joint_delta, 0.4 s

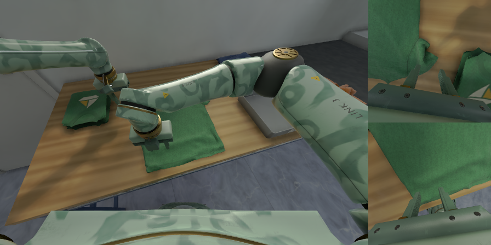R joints 99 -5 -98 102 -125 102 68, 338 86 68, 2 -4 -100, 12 -99 4, 45. L joints 113 42 -120 87 126 -80 70, 558 271 69, 3 -5 -100, -14 99 -5, 46. Torso joints 286. Base. Head 0 55. Camera 159 0 470, 57 0 -82, 0 -100 0

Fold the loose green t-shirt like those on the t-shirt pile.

R477400477438503487453497 L496504467500497540554500 B500500500
